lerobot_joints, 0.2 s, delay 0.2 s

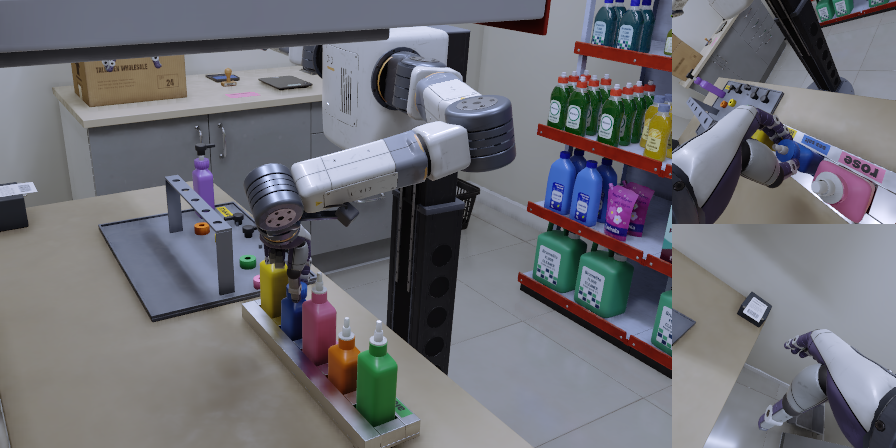R joints 96 84 -69 109 -96 82 -156, 492 -434 325, 0 0 -100, 100 0 0, 96, tips 15 -12 123, 21 106 124, 4 106 125, -13 107 122, -28 104 102. L joints 95 76 -107 87 126 -92 -114, 417 433 108, 1 0 -100, 52 86 1, 23, tips 18 -28 124, 24 -66 125, 7 -66 124, -10 -42 56, -22 -42 51. Torso joints 747. Base. Camera 792 1346 640, -40 -83 -39, -90 43 1
{"right_j1.pos": 96.1, "right_j2.pos": 84.3, "right_j3.pos": -69.0, "right_j4.pos": 108.7, "right_j5.pos": -96.0, "right_j6.pos": 81.8, "right_j7.pos": -155.7, "right_grip.pos": 100, "right_thumb_x.pos": 15.0, "right_thumb_y.pos": -12.0, "right_thumb_z.pos": 123.1, "right_index_x.pos": 21.1, "right_index_y.pos": 105.6, "right_index_z.pos": 124.2, "right_middle_x.pos": 4.0, "right_middle_y.pos": 106.3, "right_middle_z.pos": 125.3, "right_ring_x.pos": -12.5, "right_ring_y.pos": 106.7, "right_ring_z.pos": 121.6, "right_little_x.pos": -28.1, "right_little_y.pos": 104.4, "right_little_z.pos": 102.2, "left_j1.pos": 94.9, "left_j2.pos": 76.0, "left_j3.pos": -107.0, "left_j4.pos": 86.7, "left_j5.pos": 125.9, "left_j6.pos": -92.0, "left_j7.pos": -114.0, "left_grip.pos": 24, "left_thumb_x.pos": 18.5, "left_thumb_y.pos": -28.4, "left_thumb_z.pos": 123.7, "left_index_x.pos": 24.0, "left_index_y.pos": -66.4, "left_index_z.pos": 125.1, "left_middle_x.pos": 6.7, "left_middle_y.pos": -66.1, "left_middle_z.pos": 124.3, "left_ring_x.pos": -10.5, "left_ring_y.pos": -42.4, "left_ring_z.pos": 56.2, "left_little_x.pos": -21.8, "left_little_y.pos": -41.6, "left_little_z.pos": 51.2, "t1.pos": 747.0, "forward.pos": 0.0, "left.pos": 0.0, "turn_left.pos": 0.0}

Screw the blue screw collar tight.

{"right_j1.pos": 96.0, "right_j2.pos": 84.4, "right_j3.pos": -69.1, "right_j4.pos": 109.0, "right_j5.pos": -96.0, "right_j6.pos": 81.5, "right_j7.pos": -155.5, "right_grip.pos": 100, "right_thumb_x.pos": 14.9, "right_thumb_y.pos": -12.0, "right_thumb_z.pos": 123.1, "right_index_x.pos": 21.1, "right_index_y.pos": 105.6, "right_index_z.pos": 124.3, "right_middle_x.pos": 3.9, "right_middle_y.pos": 106.3, "right_middle_z.pos": 125.3, "right_ring_x.pos": -12.6, "right_ring_y.pos": 106.7, "right_ring_z.pos": 121.6, "right_little_x.pos": -28.1, "right_little_y.pos": 104.3, "right_little_z.pos": 102.2, "left_j1.pos": 95.6, "left_j2.pos": 72.2, "left_j3.pos": -108.7, "left_j4.pos": 85.2, "left_j5.pos": 123.5, "left_j6.pos": -97.8, "left_j7.pos": -125.0, "left_grip.pos": 8, "left_thumb_x.pos": 15.6, "left_thumb_y.pos": -57.4, "left_thumb_z.pos": 112.7, "left_index_x.pos": 21.5, "left_index_y.pos": -50.7, "left_index_z.pos": 120.0, "left_middle_x.pos": 6.1, "left_middle_y.pos": -52.6, "left_middle_z.pos": 118.6, "left_ring_x.pos": -10.7, "left_ring_y.pos": -42.6, "left_ring_z.pos": 55.8, "left_little_x.pos": -21.4, "left_little_y.pos": -41.6, "left_little_z.pos": 51.2, "t1.pos": 748.6, "forward.pos": 0.0, "left.pos": 0.1, "turn_left.pos": 0.0}
